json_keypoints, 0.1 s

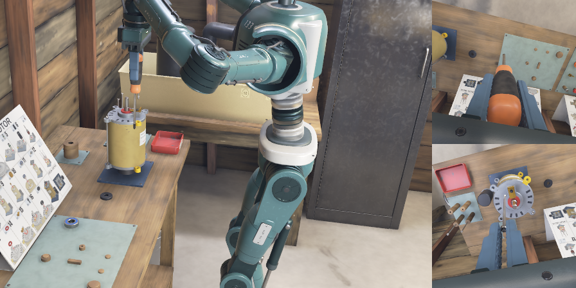R 450 -17 439, 0 -1 -100, 0 100 -1, 8. L 383 299 458, 2 0 -100, 1 100 0, 29. Base. Camera 67 1611 921, 7 -90 -43, -99 -11 7
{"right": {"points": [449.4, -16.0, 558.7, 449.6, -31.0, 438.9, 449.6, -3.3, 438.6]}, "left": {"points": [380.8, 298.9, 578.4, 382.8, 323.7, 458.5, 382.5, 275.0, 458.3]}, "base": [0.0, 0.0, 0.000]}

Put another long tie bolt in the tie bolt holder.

{"right": {"points": [461.6, -68.6, 558.6, 461.6, -80.4, 438.8, 461.6, -60.2, 438.5]}, "left": {"points": [380.9, 298.7, 578.4, 382.8, 309.6, 458.5, 382.7, 288.9, 458.4]}, "base": [0.1, 0.1, 0.000]}
